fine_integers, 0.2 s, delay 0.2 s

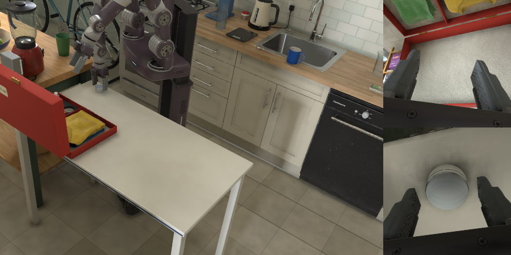R 283 -109 838, -1 0 -100, -43 90 0, 75. L 495 196 1144, 49 1 -87, 5 100 3, 67. Base. Camera 905 1857 2048, -45 -68 -58, -87 47 12
28253,-10932,83810,6934,-30552,22,7500,49544,19590,114361,796,26303,278,6738,0,0,0

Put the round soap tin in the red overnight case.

28152,-10956,82301,6936,-30573,29,7200,49786,23267,117348,-1132,25241,407,7038,1,-1,-3
